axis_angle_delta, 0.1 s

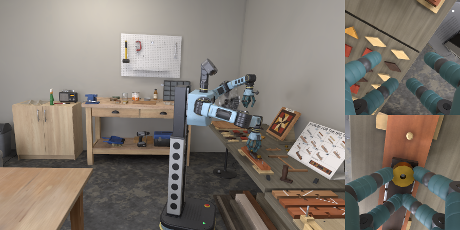R 443 -37 73, 0 1 -100, 88 47 0, 18, tips 19 -16 130, 19 18 131, -19 5 129, -19 -5 130. L 393 251 347, 0 -1 -100, -69 -73 0, 48, tips 19 32 131, 19 -32 131, -19 -13 131, -19 12 131. Base. Camera 236 -1767 660, -22 95 -21, 97 23 4

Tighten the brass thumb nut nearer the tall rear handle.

right position: -0.3 -0.3 0.0; rotation: 0.00 0.01 -1.00 11.0; gripper: 0.3; thumb: 0.0 2.6 -1.3; index: 0.0 -4.1 -2.7; middle: 0.0 -3.5 -2.8; ring: 0.0 3.5 -2.9
left position: 0.0 0.0 0.0; gripper: 4.8; thumb: 0.0 0.0 0.0; index: 0.0 0.0 0.0; middle: 0.0 0.0 0.0; ring: 0.0 0.1 -0.1
base: 0.0 0.0 0.0
